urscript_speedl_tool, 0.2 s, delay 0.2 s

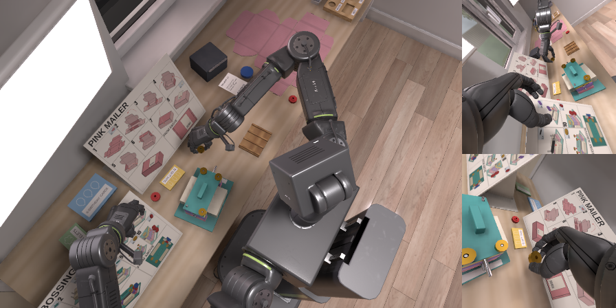R -81 1020 442, 0 100 1, -99 0 -14, 16, tips 12 24 104, 21 53 105, 4 51 105, -8 36 47, -18 35 43. L -228 855 161, 0 100 0, -17 0 -99, 40, tips 12 -13 104, 20 -66 105, 6 -66 105, -8 -34 55, -18 -33 50. Base. Camera 1178, 2 92 38, 100 -2 0

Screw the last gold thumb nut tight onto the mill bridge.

speedl(in_tool([0.232, 0.163, 0.005, 0.00, -0.01, -0.76]), a=5) # right
rq_move(252) # right
set_thumb([0.000, 0.000, 0.000]) # right
set_index([0.000, 0.000, 0.000]) # right
set_middle([0.000, 0.000, 0.000]) # right
set_ring([0.000, 0.000, 0.000]) # right
set_little([0.000, 0.000, 0.000]) # right
speedl(in_tool([0.000, 0.002, 0.000, 0.00, 0.00, 0.00]), a=5) # left
rq_move(129) # left
set_thumb([0.000, 0.000, 0.000]) # left
set_index([0.000, 0.000, 0.000]) # left
set_middle([0.000, 0.000, 0.000]) # left
set_ring([0.000, 0.000, 0.000]) # left
set_little([0.000, 0.000, 0.000]) # left
set_base([0.000, 0.000, 0.00])
